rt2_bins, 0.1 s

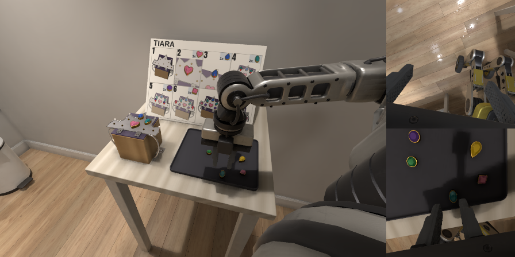R 299 -310 820, 0 0 -100, -80 -60 0, 27. L 259 362 1090, 0 0 -100, 0 -100 0, 110. Base. Head -39 39. Camera 106 -54 1189, 60 -49 -63, -63 -78 0

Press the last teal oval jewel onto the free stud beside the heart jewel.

0 127 127 126 129 128 128 193 128 128 128 128 128 128 0 128 128 128 128 128
